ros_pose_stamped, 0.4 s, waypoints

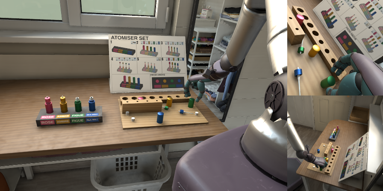R 540 -264 62, 4 1 -100, 98 19 4, 37, tips 15 20 124, 24 73 125, 6 73 126, -10 40 66, -21 39 59. Camera -31 339 479, 76 -45 -47, -48 -87 7
pose: {position: {x: 0.5397, y: -0.2644, z: 0.0624}, orientation: {x: 0.638, y: 0.770, z: 0.016, w: 0.013}}
gripper: {position: 0.0374}
thumb: {thumb_x: 0.0146, thumb_y: 0.0204, thumb_z: 0.1245}
index: {index_x: 0.0239, index_y: 0.0728, index_z: 0.1251}
middle: {middle_x: 0.0058, middle_y: 0.0727, middle_z: 0.1255}
ring: {ring_x: -0.0100, ring_y: 0.0403, ring_z: 0.0658}
little: {little_x: -0.0214, little_y: 0.0391, little_z: 0.0589}

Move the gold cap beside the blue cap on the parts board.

pose: {position: {x: 0.5609, y: -0.2237, z: 0.1052}, orientation: {x: 0.481, y: 0.877, z: 0.017, w: 0.009}}
thumb: {thumb_x: 0.0148, thumb_y: 0.0195, thumb_z: 0.1245}
index: {index_x: 0.0239, index_y: 0.0727, index_z: 0.1251}
ring: {ring_x: -0.0100, ring_y: 0.0403, ring_z: 0.0659}
little: {little_x: -0.0211, little_y: 0.0392, little_z: 0.0591}
